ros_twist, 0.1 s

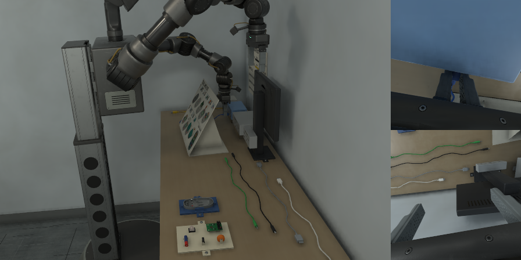R 564 -285 455, 0 0 -100, 0 100 0, 110. L 607 346 51, 1 0 -100, -11 -99 0, 13. Base. Camera 83 -1627 755, 16 92 -37, 98 -19 -4

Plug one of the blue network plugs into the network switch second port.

right_twist: {linear: {x: 0.000, y: 0.000, z: 0.000}, angular: {x: 0.00, y: 0.00, z: 0.00}}
right_gripper: {position: 0.110}
left_twist: {linear: {x: 0.020, y: -0.002, z: 0.001}, angular: {x: 0.00, y: 0.00, z: 0.00}}
left_gripper: {position: 0.000}
cmd_vel: {linear: {x: 0.000, y: 0.000}, angular: {z: 0.00}}
